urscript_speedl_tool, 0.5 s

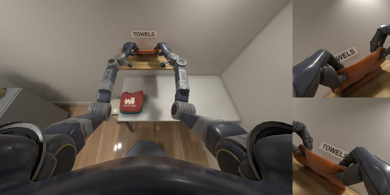R 72 455 670, -50 56 66, -18 -81 56, 4, tips 16 34 124, 19 54 126, 4 53 126, -12 49 120, -28 49 110. L -67 454 670, 50 56 65, -18 81 -56, 6, tips 16 -32 125, 21 -52 126, 5 -53 127, -12 -46 120, -28 -61 109. Base. Head 0 60. Camera 865, 0 87 50, 100 0 0

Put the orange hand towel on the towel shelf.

speedl(in_tool([0.015, -0.064, -0.002, 0.16, -0.01, 0.04]), a=5) # right
rq_move(254) # right
set_thumb([0.000, 0.002, -0.001]) # right
set_index([0.000, 0.000, 0.000]) # right
set_middle([0.000, 0.000, 0.000]) # right
set_ring([0.000, 0.000, 0.000]) # right
set_little([0.000, 0.000, 0.000]) # right
speedl(in_tool([0.015, 0.065, -0.001, -0.15, 0.00, -0.05]), a=5) # left
rq_move(255) # left
set_thumb([0.000, 0.000, 0.000]) # left
set_index([0.000, 0.000, 0.000]) # left
set_middle([0.000, 0.000, 0.000]) # left
set_ring([0.000, 0.000, 0.000]) # left
set_little([0.000, 0.000, 0.000]) # left
set_base([0.000, 0.000, 0.000])
set_head([0.00, 0.00])
